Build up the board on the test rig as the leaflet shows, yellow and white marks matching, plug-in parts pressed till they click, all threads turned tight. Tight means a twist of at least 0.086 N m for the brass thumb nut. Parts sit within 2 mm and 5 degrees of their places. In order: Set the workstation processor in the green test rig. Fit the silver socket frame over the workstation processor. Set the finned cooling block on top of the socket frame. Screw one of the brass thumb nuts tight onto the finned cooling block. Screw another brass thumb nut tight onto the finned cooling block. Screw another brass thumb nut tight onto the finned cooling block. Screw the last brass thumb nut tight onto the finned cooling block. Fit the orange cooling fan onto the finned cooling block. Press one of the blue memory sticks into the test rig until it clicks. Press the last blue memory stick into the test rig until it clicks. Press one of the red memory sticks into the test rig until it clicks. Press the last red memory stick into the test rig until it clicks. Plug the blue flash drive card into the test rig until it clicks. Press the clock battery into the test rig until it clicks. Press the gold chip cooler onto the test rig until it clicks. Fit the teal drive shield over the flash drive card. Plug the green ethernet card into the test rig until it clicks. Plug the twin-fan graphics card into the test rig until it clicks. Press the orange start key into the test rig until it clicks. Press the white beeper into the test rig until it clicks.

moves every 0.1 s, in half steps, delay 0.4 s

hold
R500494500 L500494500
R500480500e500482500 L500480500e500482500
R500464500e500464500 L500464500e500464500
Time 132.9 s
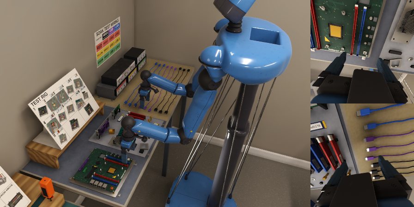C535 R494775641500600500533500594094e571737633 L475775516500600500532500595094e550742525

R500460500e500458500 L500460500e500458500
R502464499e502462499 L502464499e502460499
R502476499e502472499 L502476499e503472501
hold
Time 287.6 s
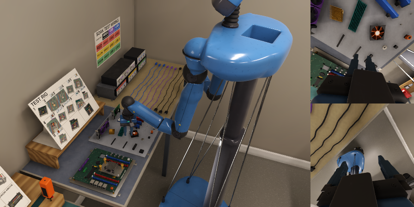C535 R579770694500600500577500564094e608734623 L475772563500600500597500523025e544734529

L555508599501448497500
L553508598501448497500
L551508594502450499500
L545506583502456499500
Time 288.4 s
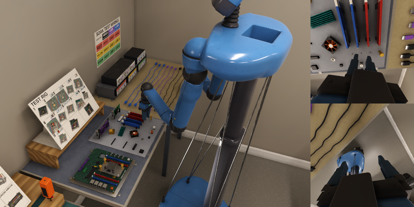C535 R579770694500600500577500564094e608734623 L498775604500600500554500584025e542733539

hold
hold
hold
hold
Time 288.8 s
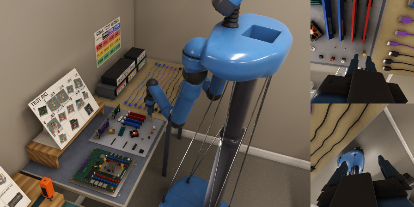C535 R579770694500600500577500564094e608734623 L505776617500600499534501594025e541731547

hold
L500516500
L500530500
L500530500
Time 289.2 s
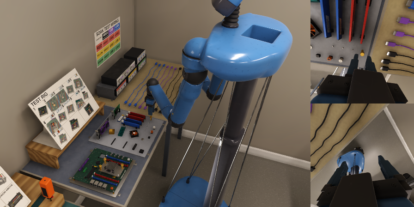C535 R579770694500600500577500564094e608734623 L505776617500600500533500594025e541731547

L500526500500498500500
L499526498
L499522498
L500512500
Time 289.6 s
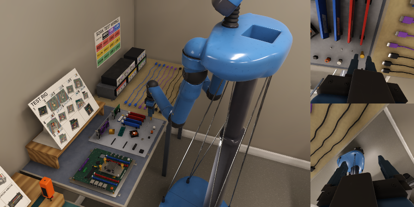C535 R579770694500600500577500564094e608734623 L505781617500600500533500594025e541731546

hold
hold
hold
L502500499500500500475
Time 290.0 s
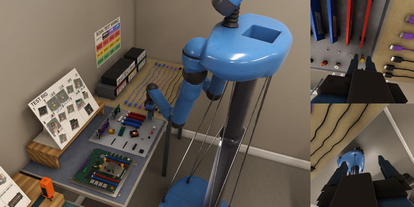C535 R579770694500600500577500564094e608734623 L505786617500600500532500595025e541732546

hold
hold
hold
hold
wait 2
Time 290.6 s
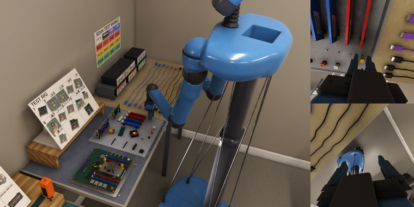C535 R579770694500600500577500564094e608734623 L505786617500600500532500595025e541732546

hold
L499476496
L495456487500494500500
L484462453500466500500
L475476420500436500500
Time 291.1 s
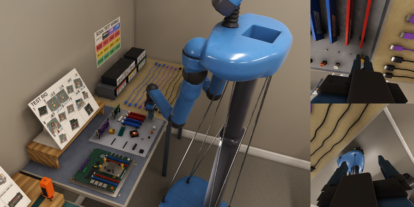C535 R579770694500600500577500564094e608734623 L505786617500600500532500595013e541732546

L469482403500424500500
L467486397499422498500
L467488397497420499500
L467486397498420501500
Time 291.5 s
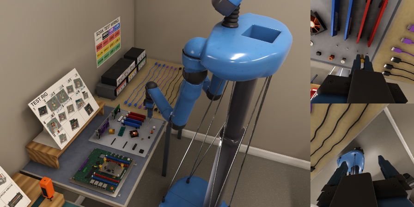C535 R579770695500600500577501564094e608734623 L502778607500600501507499600013e543733540

L467486399498420501500
L467488399498420501500
L467488397498420501500
L466488395498420501500
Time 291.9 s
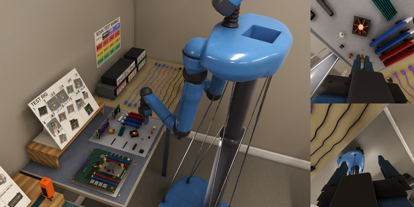C535 R579770694500600500577500564094e608734623 L495775584501600501448500586013e549735528

L466490395497420499500
L464490396497420499500
L465488398498420501500
L465488398497420503500
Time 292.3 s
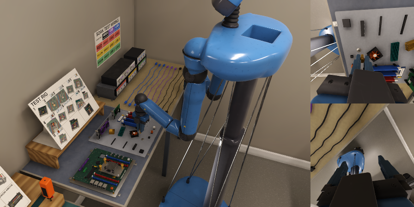C535 R579770694500600500577500564094e608734623 L488772565500600501412500547013e553735524

L464488396497420503500
L464488396500422504500
L465488398500422504500
L465490400500424504500
